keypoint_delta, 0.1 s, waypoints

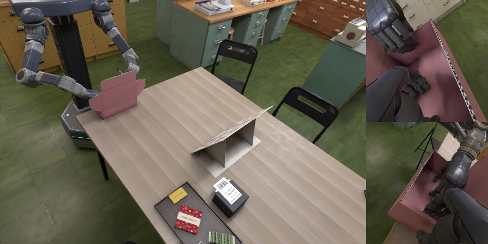R -432 930 995, 0 100 0, 76 0 65, 23, tips 15 27 124, 21 66 125, 4 66 125, -12 66 121, -27 69 109. L -308 975 1087, 0 100 -1, 63 1 78, 50, tips 15 -14 124, 21 -80 125, 4 -78 125, -13 -80 121, -27 -82 110. Base. Camera 992, 8 71 70, 99 -11 0

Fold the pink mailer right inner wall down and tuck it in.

R495463495498500497505499503t500501500i500501500m500499499r500500500l500499500 L500512502496499498502500505t500498500i500501500m500500500r500500500l500500500 B500500500
